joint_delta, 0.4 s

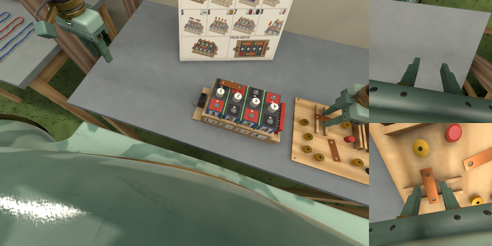R joints 42 48 -32 87 99 -122 -29, 489 -398 22, 0 0 -100, -100 1 0, 39. L joints 91 80 -80 124 130 -115 74, 373 368 174, 0 0 -100, 13 99 0, 42. Torso joints 344. Base. Head 19 68. Camera 118 19 497, 36 12 -92, 32 -95 0

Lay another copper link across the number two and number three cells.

R499500502498500504500461 B500500500
